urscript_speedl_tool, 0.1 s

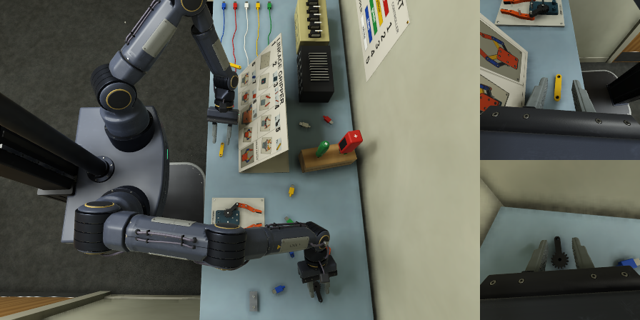R 246 1061 -116, 16 65 -74, -98 0 -22, 39. L -80 1064 406, -10 63 -77, -99 0 13, 40. Base. Camera 1917, -1 96 30, 100 1 0

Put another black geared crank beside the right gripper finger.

speedl(in_tool([0.002, -0.007, 0.008, 0.12, 0.04, -0.09]), a=5) # right
rq_move(165) # right
speedl(in_tool([0.000, 0.000, 0.000, 0.00, 0.00, 0.00]), a=5) # left
rq_move(163) # left
set_base([0.000, 0.000, 0.00])
